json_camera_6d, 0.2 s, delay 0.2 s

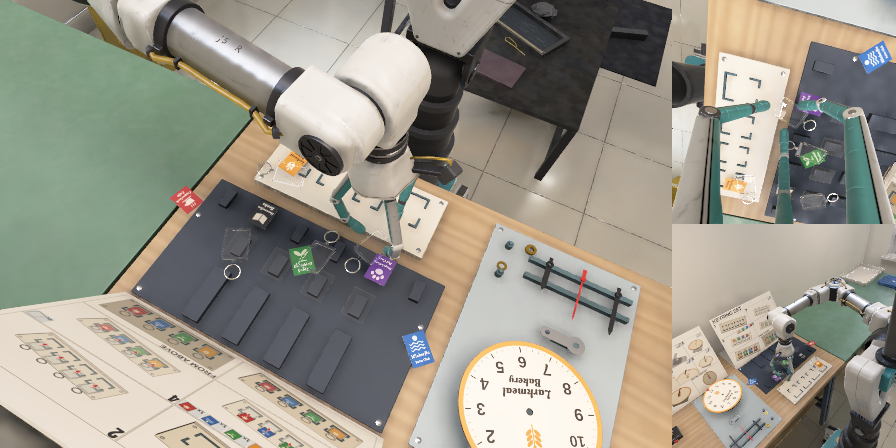R 69 11 692, 9 50 86, -70 65 -30, 49, tips 0 -31 199, 26 16 200, -26 16 200. Camera 644, 4 -50 -87
{"arm": {"position": [0.069, 0.011, 0.692], "rotation": [0.712, 0.574, -0.405, -0.697, 0.649, -0.305], "gripper": 0.049, "thumb": [0.000, -0.031, 0.199], "index": [0.026, 0.016, 0.200], "middle": [-0.026, 0.016, 0.200]}}

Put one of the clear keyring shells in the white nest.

{"arm": {"position": [0.070, 0.018, 0.706], "rotation": [0.685, 0.596, -0.418, -0.723, 0.627, -0.290], "gripper": 0.048, "thumb": [0.000, -0.030, 0.199], "index": [0.026, 0.015, 0.199], "middle": [-0.026, 0.015, 0.199]}}
